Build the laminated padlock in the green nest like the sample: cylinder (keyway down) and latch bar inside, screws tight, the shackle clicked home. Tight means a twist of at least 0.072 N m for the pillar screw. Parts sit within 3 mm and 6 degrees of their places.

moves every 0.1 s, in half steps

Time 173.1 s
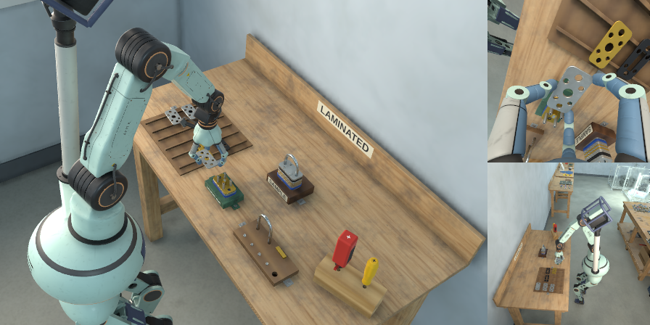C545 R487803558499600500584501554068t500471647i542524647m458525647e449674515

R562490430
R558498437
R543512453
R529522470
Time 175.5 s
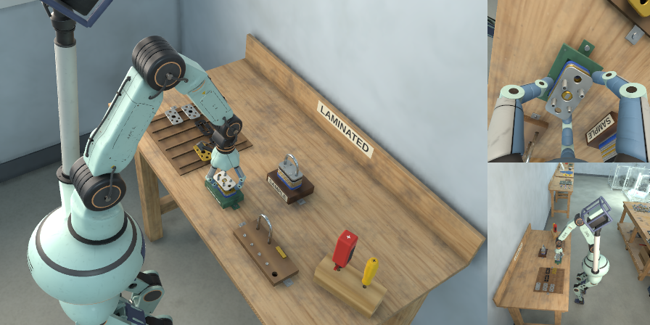C545 R500812543501600500584499554072t500464647i545522646m459520645e458678513

Rm493503501
R500506500i504503499m494504500
Rm494505500
Ri501501500m494505500
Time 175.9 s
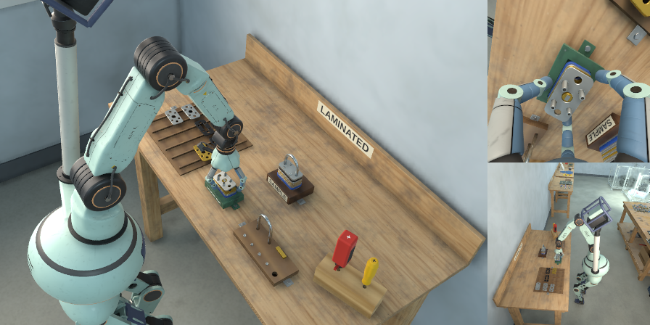C545 R500812543500600500584500554083t500463647i549525646m451525646e459678514

Ri500502501m498503501
Rm501502501
hold
Ri500501500
Rm501500500
R500496500i500501500
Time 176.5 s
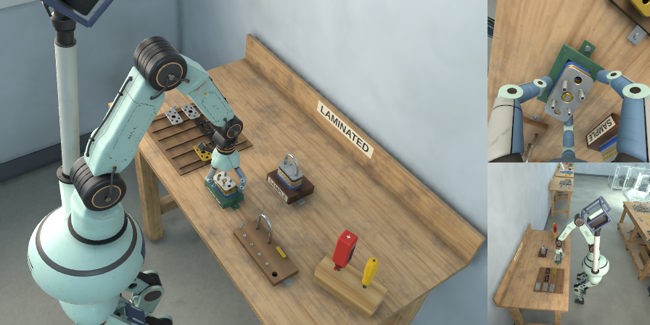C545 R500812543500600500584500554084t500463647i549527646m451528647e459678514

R500480500
R498464501
R492460500
R485466500
